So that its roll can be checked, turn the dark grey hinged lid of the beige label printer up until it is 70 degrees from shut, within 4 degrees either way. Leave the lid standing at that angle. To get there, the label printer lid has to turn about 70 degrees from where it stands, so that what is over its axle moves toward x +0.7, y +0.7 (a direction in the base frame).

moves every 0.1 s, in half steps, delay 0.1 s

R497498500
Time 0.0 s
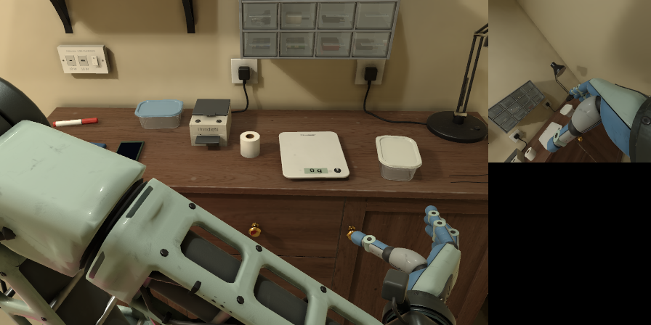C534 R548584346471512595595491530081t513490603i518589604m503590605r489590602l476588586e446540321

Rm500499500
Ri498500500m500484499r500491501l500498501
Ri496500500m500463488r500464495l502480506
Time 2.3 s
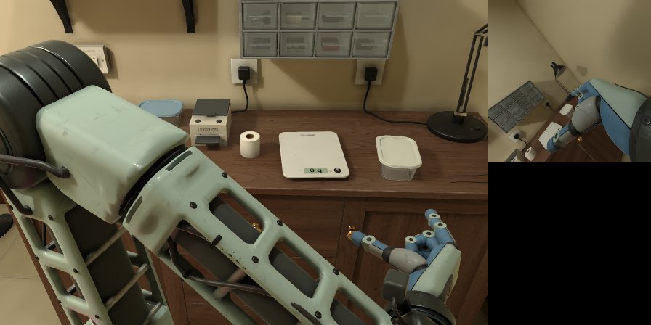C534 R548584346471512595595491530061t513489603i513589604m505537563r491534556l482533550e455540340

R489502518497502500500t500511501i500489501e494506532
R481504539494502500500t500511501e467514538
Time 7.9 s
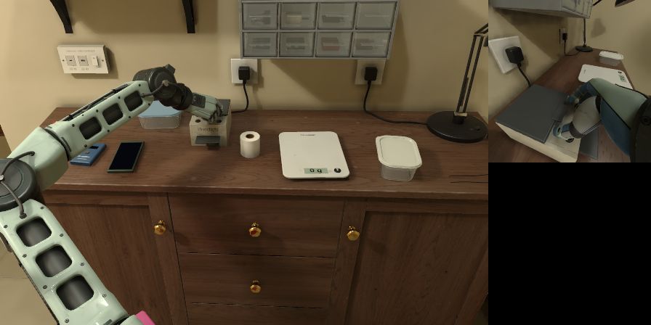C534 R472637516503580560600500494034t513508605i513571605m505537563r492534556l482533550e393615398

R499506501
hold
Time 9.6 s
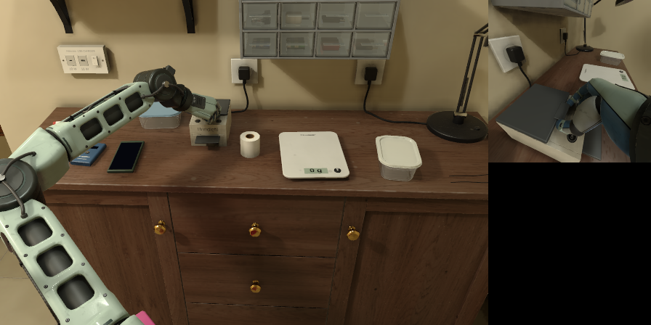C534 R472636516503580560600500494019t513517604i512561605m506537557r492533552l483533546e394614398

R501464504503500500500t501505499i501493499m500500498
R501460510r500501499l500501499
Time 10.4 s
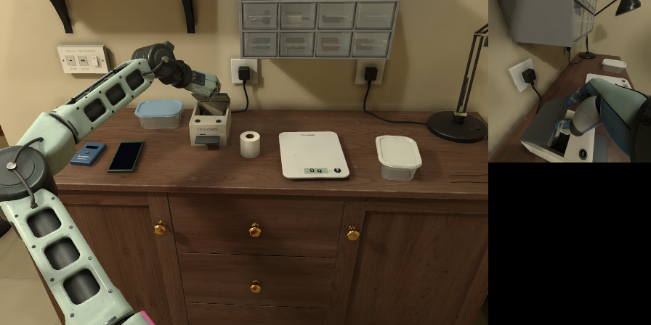C534 R473621523503577564600500495020t514516604i513561605m506537556r492534550l482534545e401610403

R503472530506500500500
R503476530t500507500i501493499r500501500
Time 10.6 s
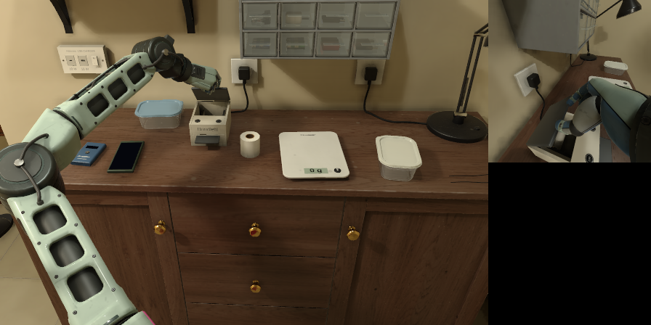C534 R473618527503576565600500495020t514516604i513561605m506537556r492534550l482534545e404610405

R503480530503500500500t500506500
R503484524503500500500t500507499
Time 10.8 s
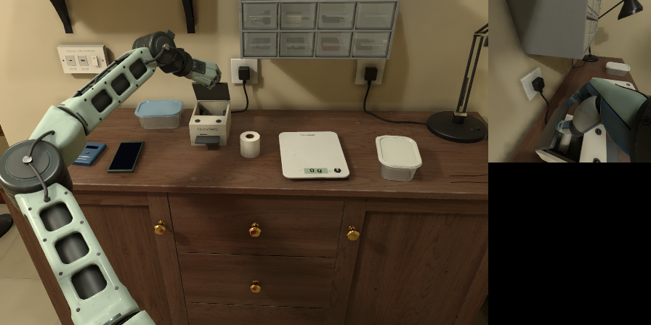C534 R473616531504576565600500495020t513516605i513561605m506537556r492535550l482534545e407610408

R502488517503500500500t500509498i501492498
R501492513t500508499i500494499m500500499r500500499
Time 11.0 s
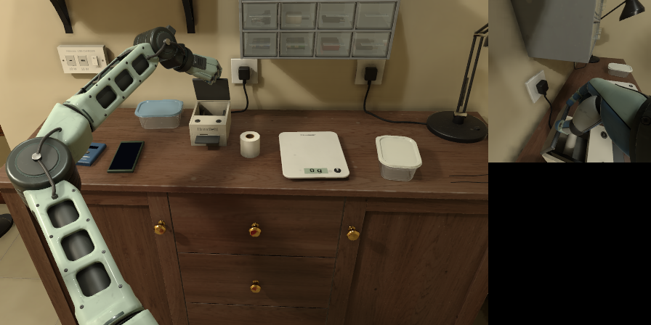C534 R473614534504575566600500494020t513516605i513561605m506537556r492535550l482534545e409610410

Rt500506499
hold
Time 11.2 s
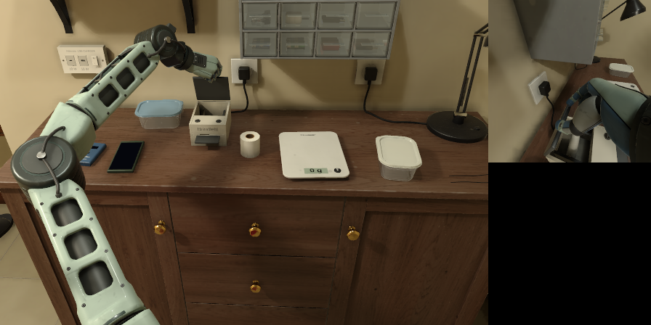C534 R473614535504575566600500494020t513516605i512561605m506537556r492535550l482534545e410610410

Ri501494499m500500501
Rr500500501
Rt501505499i501495499
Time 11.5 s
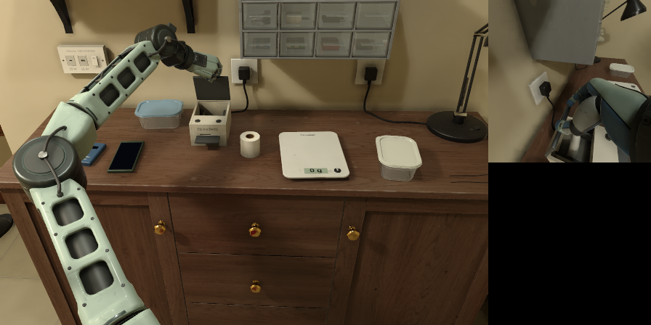C534 R473614535504575566600500494020t513516604i512561605m506537556r492535550l482534545e410610410

R500496497t500502500i500498500m500500499r499500500
Rt500499500i500501500r500500499
Rt500498500i500502500
Rt500497500i500503500
Rt500496500i500504500
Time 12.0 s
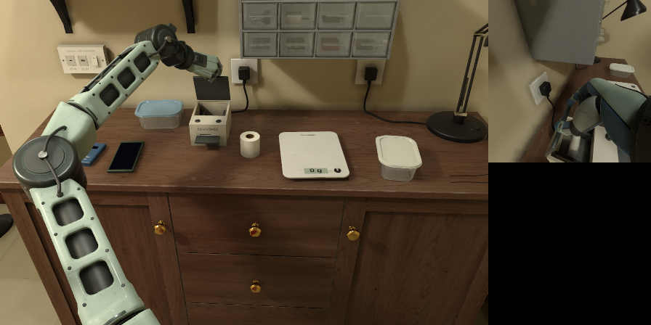C534 R473614535504575566600500494024t513514605i512563605m506537555r492535549l482534545e410610410

Rt500489500i500512500m500500503r500500502l500500501
Rt499489500i500512500m500500505r500500503l500499502
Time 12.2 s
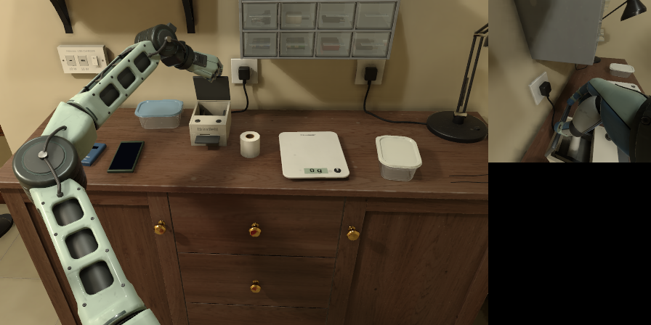C534 R473614535504575566600500494027t513512605i512565605m506537555r492535549l482534545e410610410

Rm500500505r500500503l500498503
Rt500497500m500500504r499500503
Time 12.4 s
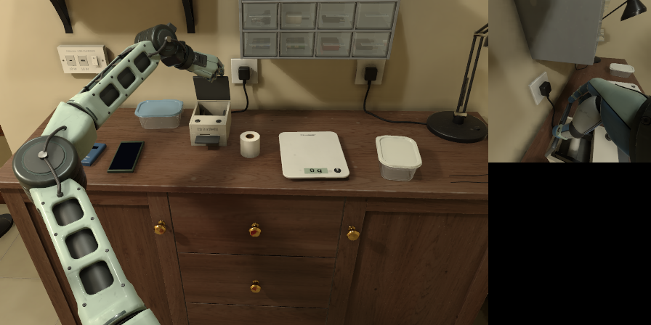C534 R473614535504575566600500494039t513504605i512574606m506537559r492535551l482533546e410610410

Rl500500501
R500494497r500500502l500500501
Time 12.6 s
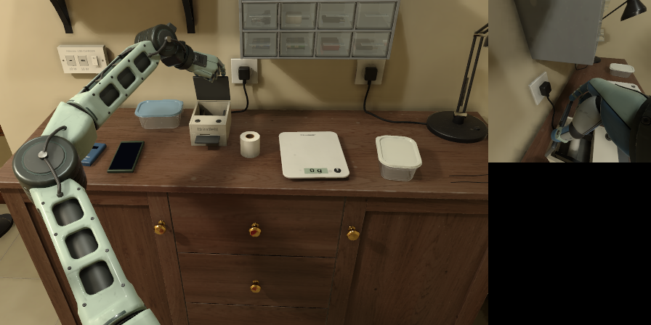C534 R473614535504575566600500494042t513502605i512576605m506537561r491535553l482532548e410610410

R499492496
R499486487m500500501l501500501
